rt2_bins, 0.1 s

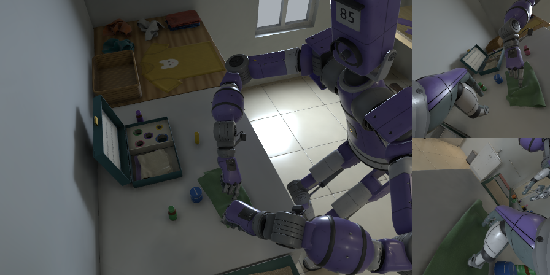R 508 16 26, 26 2 -97, -9 100 0, 56, tips 15 -2 124, 15 95 125, 7 43 74, -10 40 66. L 550 214 159, 15 -21 -97, -55 79 -26, 13, tips 15 -27 124, 15 -67 126, 6 -44 74, -10 -40 66. Base. Camera 711 624 971, -15 -68 -72, -96 27 -5

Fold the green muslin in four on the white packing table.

0 128 128 126 128 128 128 107 128 128 128 128 128 128 128 128 128 128 128 128 128 128 128 128 128 128 219 128 128 128 128 128 128 128 128 128 128 128 128 128 128 128
